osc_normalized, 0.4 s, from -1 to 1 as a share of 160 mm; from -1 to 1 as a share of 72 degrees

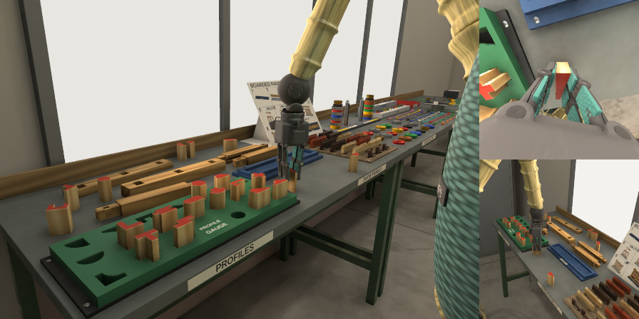R 511 -350 47, 0 0 -100, -76 -65 0, 21. Base. Camera 300 518 354, 37 -88 -29, -92 -39 1

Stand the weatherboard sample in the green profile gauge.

[0.004, 0.005, 0.202, 0.000, 0.000, 0.000, 0.80, 0.000, 0.000, 0.000]
